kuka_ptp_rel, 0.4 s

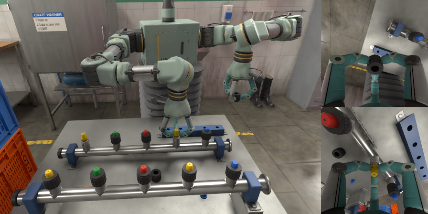R joints 85 24 -84 94 -132 116 104, 513 -88 104, 0 0 -100, -30 95 0, 20, tips 0 -19 133, 15 9 133, -15 8 133. L joints 105 37 -94 109 -113 110 -12, 462 158 194, 0 0 -100, 67 -74 0, 29, tips 0 23 131, 19 -10 131, -20 -10 131. Torso joints 324. Base. Camera 1083 -261 549, -86 17 -49, 21 98 -1

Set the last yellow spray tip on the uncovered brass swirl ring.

R: PTP_REL {A1 4.80, A2 0.16, A3 0.50, A4 -1.11, A5 2.67, A6 3.20, A7 -2.63}
R: GRIP(48.7)
R: SET_thumb({thumb_x 0.0, thumb_y -11.7, thumb_z 0.0})
R: SET_index({index_x 11.0, index_y 6.2, index_z -0.1})
R: SET_middle({middle_x -11.0, middle_y 7.2, middle_z -0.1})
L: PTP_REL {A1 0.01, A2 0.02, A3 0.02, A4 0.06, A5 0.00, A6 0.01, A7 0.04}
L: GRIP(14.0)
